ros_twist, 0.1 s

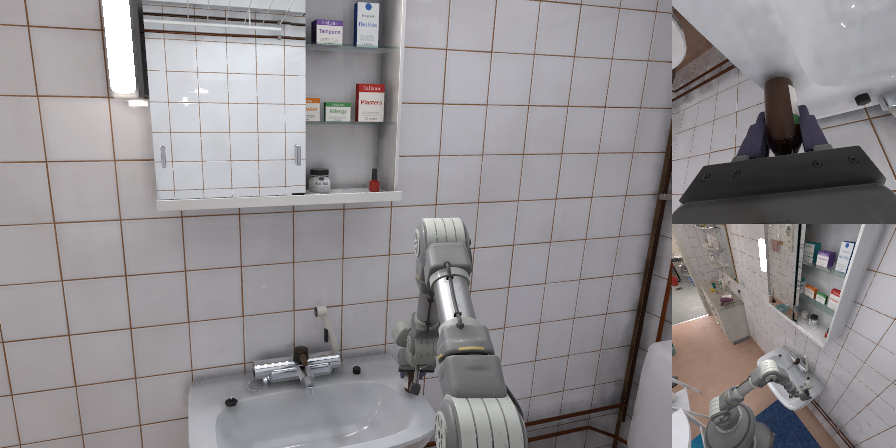R 307 -522 53, 30 -57 -76, 89 46 1, 41. Camera -65 647 784, 46 -86 -24, -88 -47 2

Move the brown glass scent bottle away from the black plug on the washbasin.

twist: {linear: {x: 0.000, y: 0.002, z: -0.011}, angular: {x: 0.00, y: 0.00, z: 0.00}}
gripper: {position: 0.001}
